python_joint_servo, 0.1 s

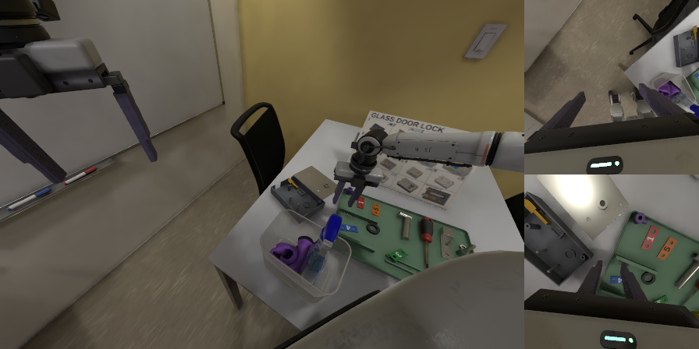R joints 96 77 -118 96 -91 68 57, 408 -471 75, 1 0 -100, -62 -78 -1, 44. L joints 128 25 -105 83 -57 97 -125, 465 121 407, 0 0 -100, 0 -100 0, 128. Torso joints 372. Base. Head -23 43. Camera 146 -32 596, 67 -29 -68, -39 -92 0
right.servo_j([1.675, 1.348, -2.056, 1.671, -1.589, 1.179, 0.994])
right.gripper.move(0.044)
left.servo_j([2.232, 0.438, -1.833, 1.443, -0.988, 1.687, -2.180])
left.gripper.move(0.128)
torso.move(0.372)
base.move(0.000, 0.000, 0.000)
head.move(-0.401, 0.750)

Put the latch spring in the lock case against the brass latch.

right.servo_j([1.651, 1.429, -2.064, 1.709, -1.619, 1.158, 1.127])
left.servo_j([2.231, 0.437, -1.833, 1.442, -0.989, 1.687, -2.181])
